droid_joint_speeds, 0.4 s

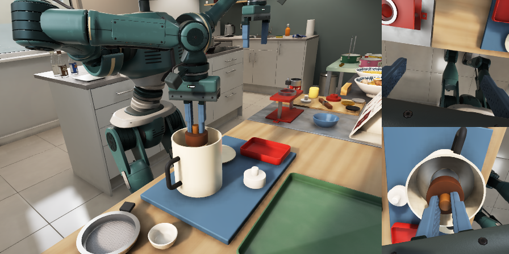R joints 110 45 -110 103 -77 82 -63, 455 -203 179, -1 -1 -100, -88 -47 1, 17. L joints -21 129 45 119 130 -87 50, 341 239 327, 0 0 -100, 0 -100 0, 110. Torso joints 425. Base. Camera 857 -612 424, -66 64 -39, 71 70 -6

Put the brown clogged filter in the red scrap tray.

[0.09, -0.31, 0.18, -0.22, 0.18, 0.17, 0.11, 0.92, 0.00, 0.00, 0.00, 0.00, 0.00, 0.00, 0.00, 0.00, 0.000, 0.000, 0.000, 0.000]
